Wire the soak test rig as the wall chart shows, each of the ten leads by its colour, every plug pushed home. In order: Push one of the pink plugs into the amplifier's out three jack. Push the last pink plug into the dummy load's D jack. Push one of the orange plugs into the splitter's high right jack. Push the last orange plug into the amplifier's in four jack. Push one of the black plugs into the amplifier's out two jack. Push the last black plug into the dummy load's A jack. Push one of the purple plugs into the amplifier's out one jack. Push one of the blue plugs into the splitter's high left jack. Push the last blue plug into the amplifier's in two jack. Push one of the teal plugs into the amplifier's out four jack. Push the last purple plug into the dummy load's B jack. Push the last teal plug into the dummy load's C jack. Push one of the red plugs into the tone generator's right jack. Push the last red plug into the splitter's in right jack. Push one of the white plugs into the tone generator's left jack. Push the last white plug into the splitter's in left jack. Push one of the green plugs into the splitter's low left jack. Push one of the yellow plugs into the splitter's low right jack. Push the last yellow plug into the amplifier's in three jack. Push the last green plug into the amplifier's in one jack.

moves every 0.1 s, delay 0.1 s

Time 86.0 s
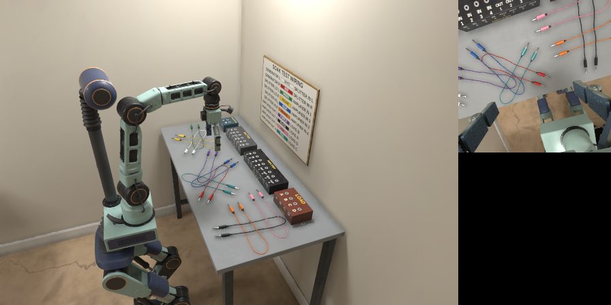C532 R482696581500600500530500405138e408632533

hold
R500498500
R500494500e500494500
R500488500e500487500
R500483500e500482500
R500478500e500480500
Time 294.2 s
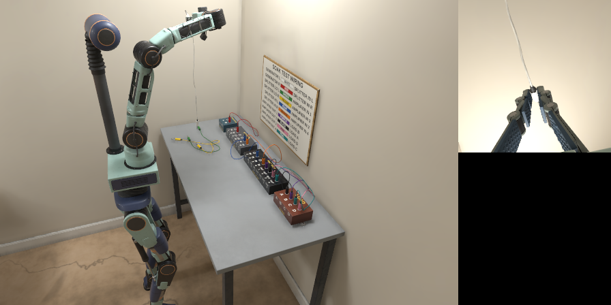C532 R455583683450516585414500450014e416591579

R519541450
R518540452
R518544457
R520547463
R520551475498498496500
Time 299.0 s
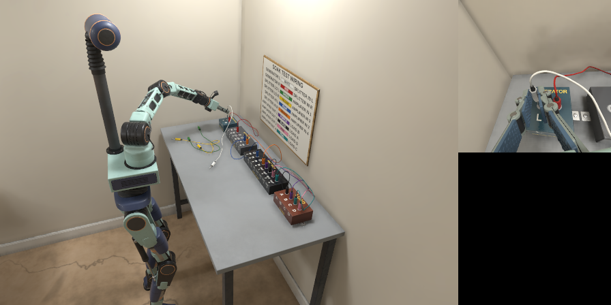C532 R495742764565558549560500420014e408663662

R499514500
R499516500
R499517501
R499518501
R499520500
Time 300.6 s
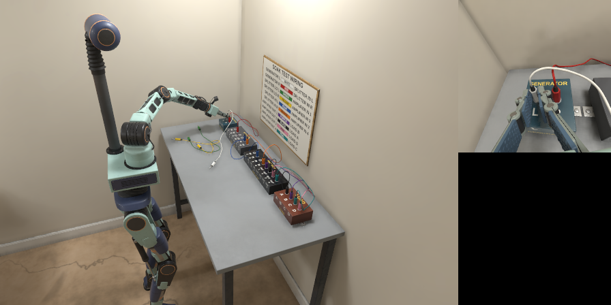C532 R495750764565558549560500420015e407671663

R500500500
hold
hold
R499499499
R492490493
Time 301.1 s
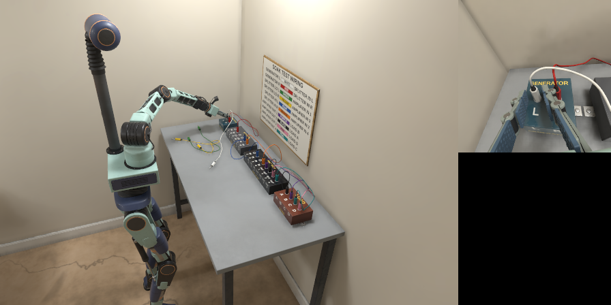C532 R495751764565558550561500421030e407670663

R483479486499500501500
R477470479495499503500
R477470471490497507503
R479473461485495511500
R481477452481494513500e546433462
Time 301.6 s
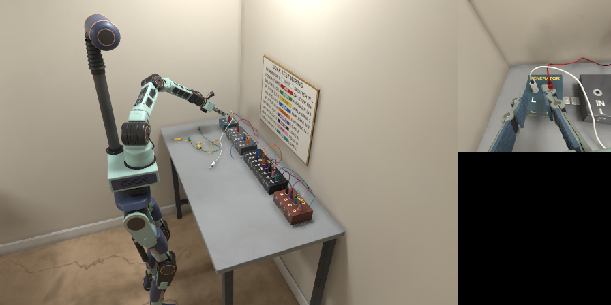C532 R485738753559567546563498423033e405642656

R486484446479493515500e553446459
R493491443479492516500
R498500442479492516500
R501504441479493516500
R502507442479493516500
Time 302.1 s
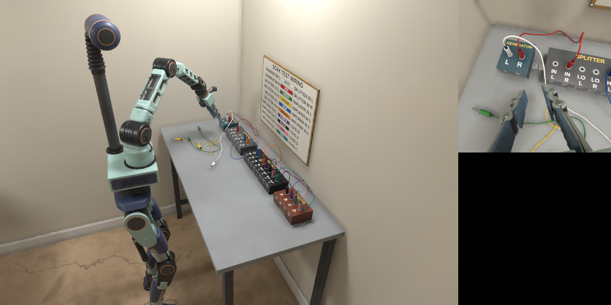C532 R480733722533592522575489434033e428623637

R503507442479493516500
R503507442479493515500
R503507442479493515500
R503509442479493515500
R503510442479493516500
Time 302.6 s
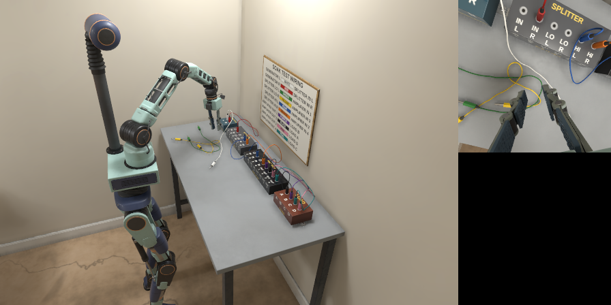C532 R481737691505599488586490450033e442627631

R503511443479493515500
R503515444479493515500
R503522452481494513500
R503527463483495511500
R501529478489497507500
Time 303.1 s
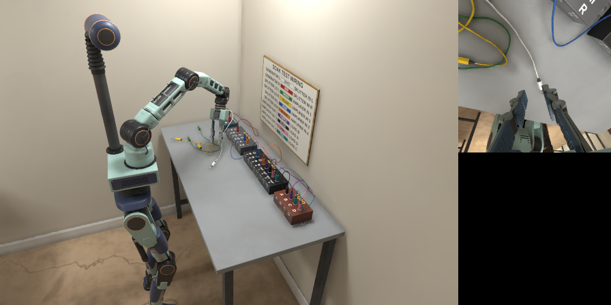C532 R482746663483587453593498463033e452642633

R500527491494498504500
R500515497
R500505500
hold
hold
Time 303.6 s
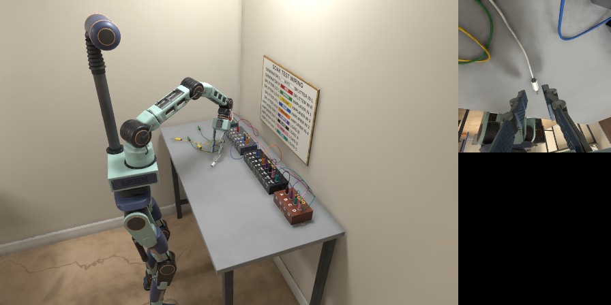C532 R482755659480582446594501466033e454650636

R497507490500501500500
R494515479500503500500
R494522479
R495524485501502500500
R497523492500502500500
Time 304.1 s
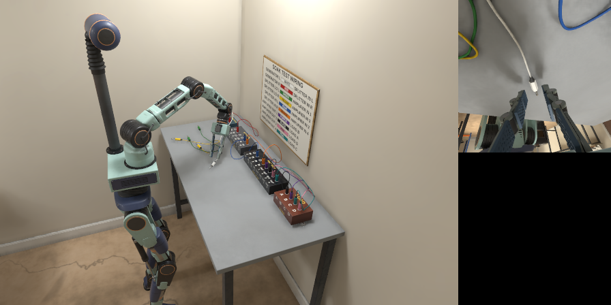C532 R480760652478582446593500463033e455648634

R499518496
R500510500
R500503500
R500503500501500500490
R500503500501500500490
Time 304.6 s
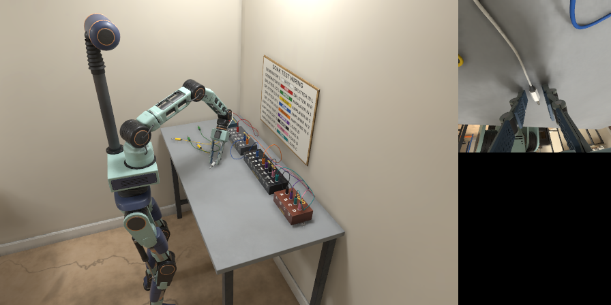C532 R479767650478582447592500461033e457651634

R500503500500500500490
R499503501500500500471
hold
hold
hold
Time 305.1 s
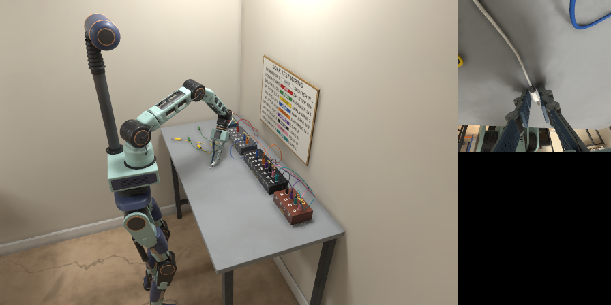C532 R479768650478582447592500461015e456651634

hold
hold
hold
R501487503
R503471507502500499500
